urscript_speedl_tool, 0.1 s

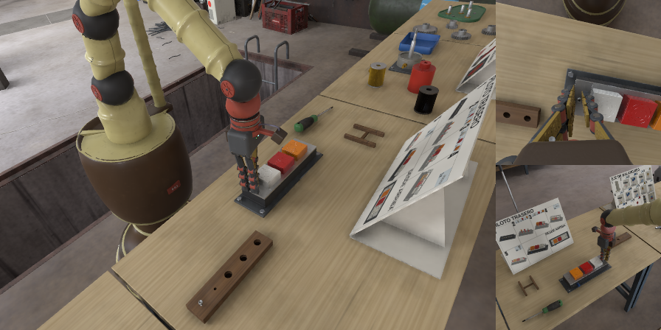R -36 561 588, 0 100 0, 43 0 90, 13. Base. Camera 628, -5 65 76, 100 8 0

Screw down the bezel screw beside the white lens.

speedl(in_tool([-0.001, -0.009, -0.003, 0.00, 0.00, -0.86]), a=5)
rq_move(230)
set_base([0.000, 0.000, 0.00])
